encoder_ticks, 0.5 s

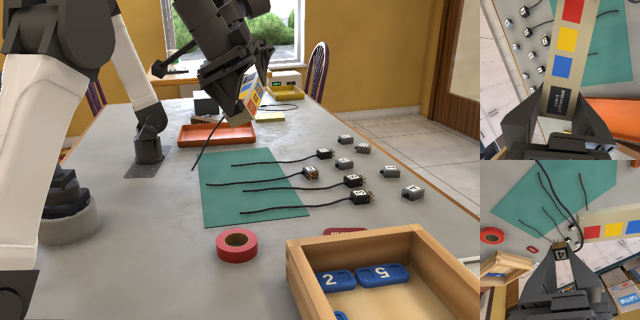R joints 66 36 48 78 112 75, 275 128 170, 47 12 -88, 17 96 22, 24. L joints -21 -16 113 66 69 51, 313 296 169, 38 -24 -89, -84 30 -44, 52. Camera 332 -541 342, -6 92 -38, 100 4 -5
2803,2453,2589,2939,3327,2906,24,1810,1866,3335,2799,2829,2632,52

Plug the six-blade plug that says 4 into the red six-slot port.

2785,2453,2640,2860,3375,2946,14,1921,1761,3469,2707,2869,2702,42
